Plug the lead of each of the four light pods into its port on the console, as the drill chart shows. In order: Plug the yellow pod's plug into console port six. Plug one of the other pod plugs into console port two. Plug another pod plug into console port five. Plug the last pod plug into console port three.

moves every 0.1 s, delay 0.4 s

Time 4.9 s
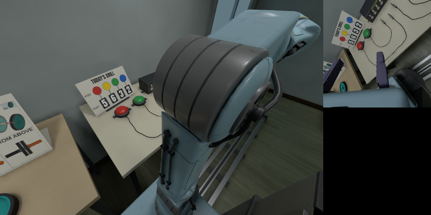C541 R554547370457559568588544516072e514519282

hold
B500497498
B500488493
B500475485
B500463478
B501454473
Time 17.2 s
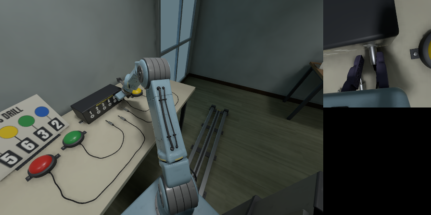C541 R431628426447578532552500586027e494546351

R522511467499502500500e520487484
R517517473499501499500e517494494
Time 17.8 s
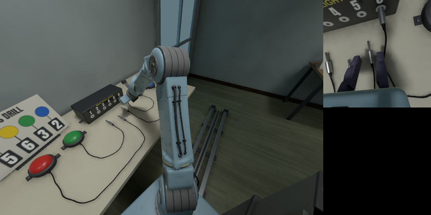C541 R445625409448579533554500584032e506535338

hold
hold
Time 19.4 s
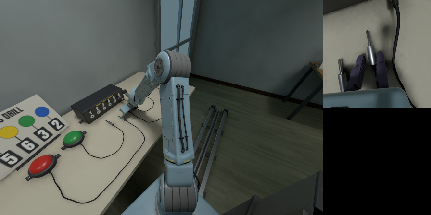C541 R443638405449579534555500584023e509540346

hold
hold
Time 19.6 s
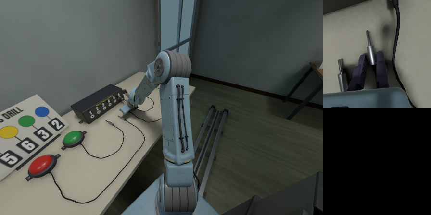C541 R443638405449579534555500584015e509540346

hold
hold
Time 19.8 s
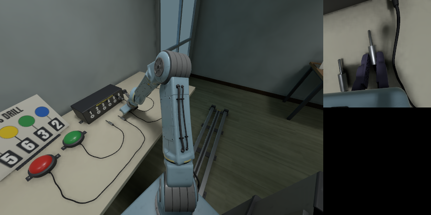C541 R443638405449579534555500584013e509540346

R499490500
R496481498
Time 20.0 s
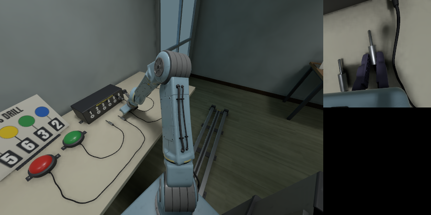C541 R443638405449579534555500584013e509540346

R485480486
R475484474500499500500
R468490465
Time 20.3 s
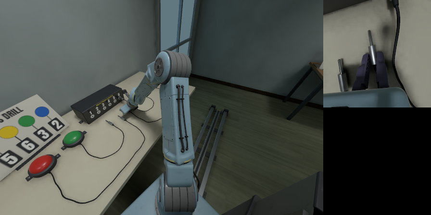C541 R443638405449579533555500584013e509540346

R466497462500499500500
R465500462500498500500
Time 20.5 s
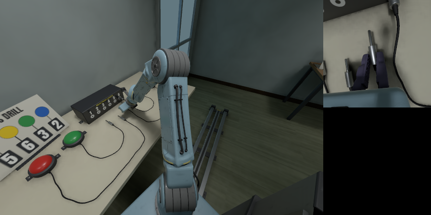C541 R441633404449579534555500584013e507538343

R469500469
R475501483500499500500
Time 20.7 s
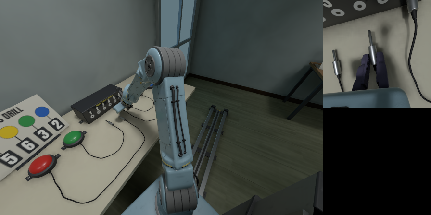C541 R435630398449579533554500584013e503535338

R482501496
R490501502
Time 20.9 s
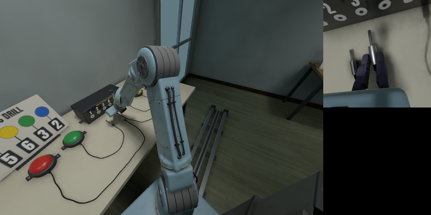C541 R428630389449579533553500585013e498533333

R495500502
hold
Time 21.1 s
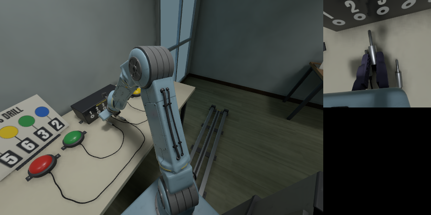C541 R421630383448579532553500585013e494532330

R499500500
hold
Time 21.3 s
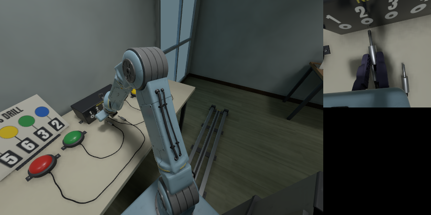C541 R418630383448579532552500585013e490533329

hold
R498500502
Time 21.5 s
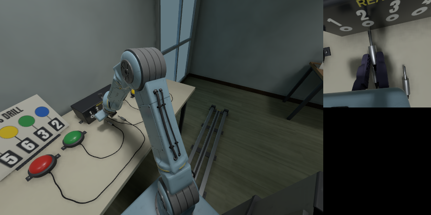C541 R417630384448579532552500585013e489533329

R495500504
R492500505
R491500505
R491500506
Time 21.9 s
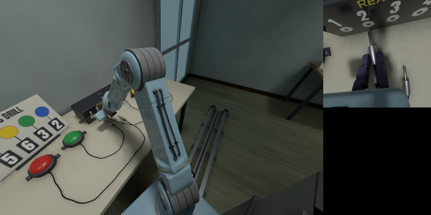C541 R417630384448579532552500585013e489533329

R491500506
R491500506
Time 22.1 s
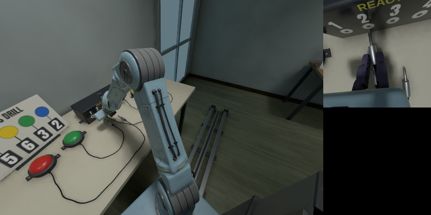C541 R416630385448579532552500585013e488534329

R490500506
R490500506
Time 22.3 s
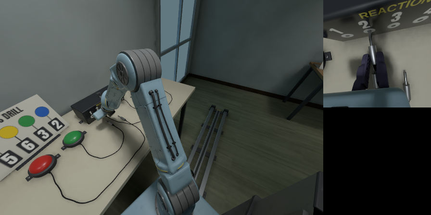C541 R414630386448579532552500585013e485534329

R488500507
R487500508
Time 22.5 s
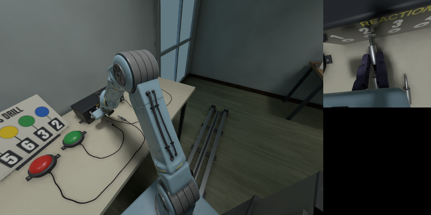C541 R412630387448579532552500585013e483535329

R489500506
R491500505
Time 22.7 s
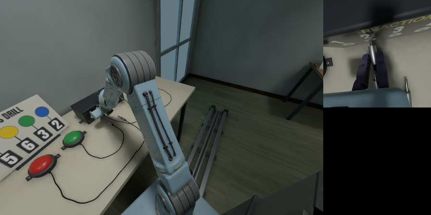C541 R411630388448580532552500585013e481536329

hold
hold
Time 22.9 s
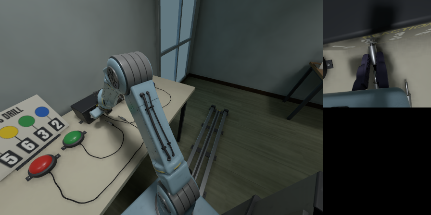C541 R409630389449580532552500585013e479536329

R497500502
R501500499
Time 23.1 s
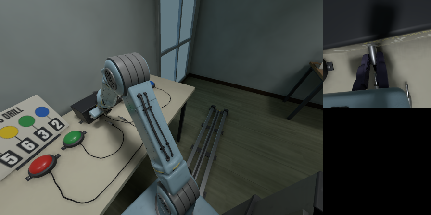C541 R408630390449580531552500585013e477537329

hold
hold
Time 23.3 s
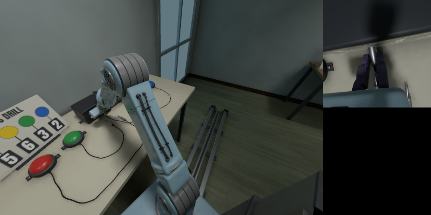C541 R408630390449580531552500585013e477537329

R501499499500499500514
hold
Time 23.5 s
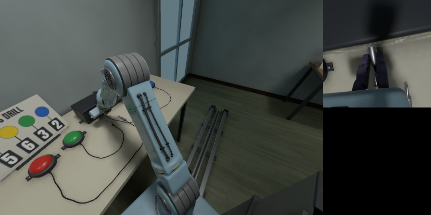C541 R408630389449580532552500585013e478537329

hold
hold
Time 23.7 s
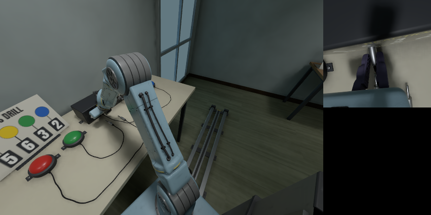C541 R408630389448579532552499585013e479537329

hold
hold
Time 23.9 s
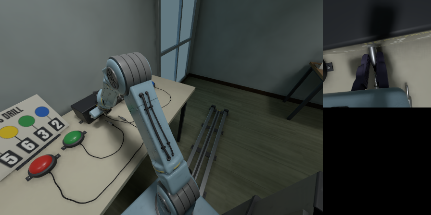C541 R408630389448579532552499585018e479537330

R504493499
R509485497
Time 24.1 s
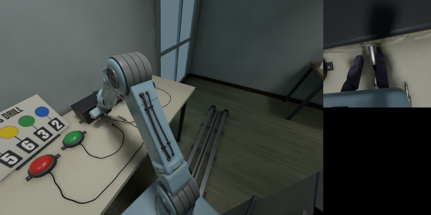C541 R408630389448579532552499586027e479537330

R519480496500501500500
R528481496499501500503
R539489496499502500503
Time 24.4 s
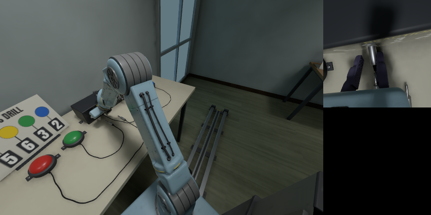C541 R409630389448579532552499586027e479537329

R546499496500503499503e534489495
R549503496500503499500
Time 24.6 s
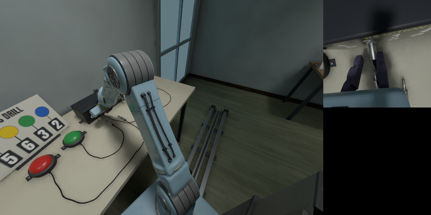C541 R411626388448579532552500585027e481535327

R547505496499502499500
R541510496499502499500
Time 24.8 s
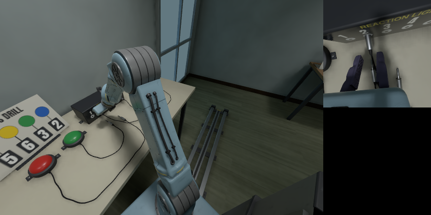C541 R418622388448579532553500585030e485531324

R532516497
R520515499
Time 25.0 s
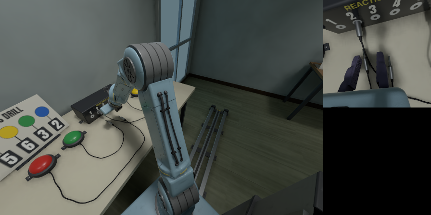C541 R429622386450580533555500584031e493529322

R510512500
R504507499
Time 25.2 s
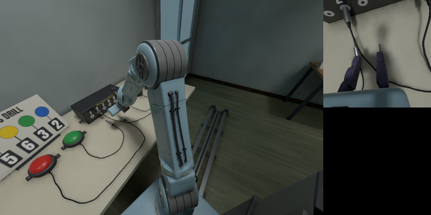C541 R439623385451580534556500583031e500527322

R502504500
hold
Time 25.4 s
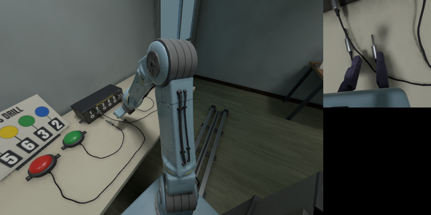C541 R445627385451580534557500582031e506527324

hold
hold
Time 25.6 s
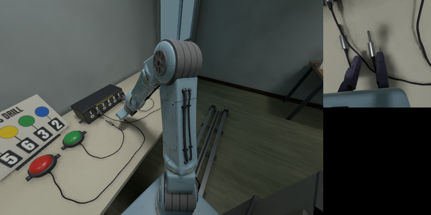C541 R446629385451580534557500582031e510528327

R497505500500500500496
R494511500500500500492
